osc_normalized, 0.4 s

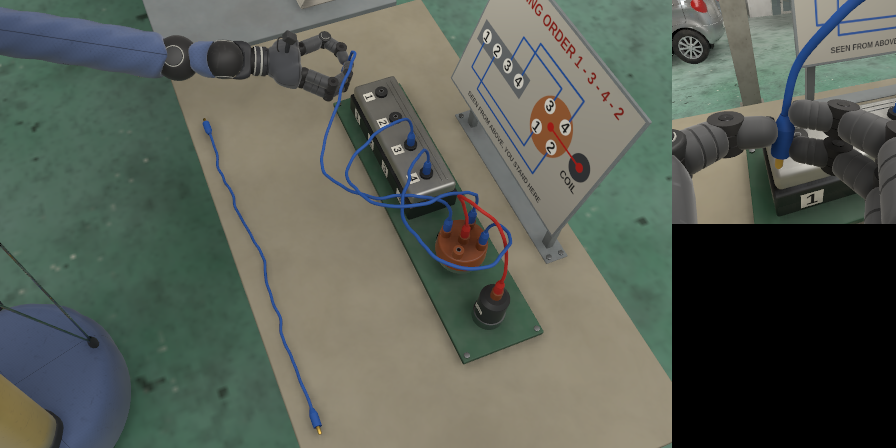R 466 -910 170, 16 -97 -21, -98 -13 -13, 7, tips 0 -16 157, 15 12 159, -15 14 159. Base. Camera -581 -920 1251, 52 2 -85, 3 -100 -1

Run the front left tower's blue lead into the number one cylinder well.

[-0.025, -0.316, -0.040, -0.289, 0.096, 0.193, 1.00, 0.000, 0.000, 0.000, 0.000, 0.000, 0.000, 0.000, 0.000, 0.000, 0.000, 0.000, 0.000]
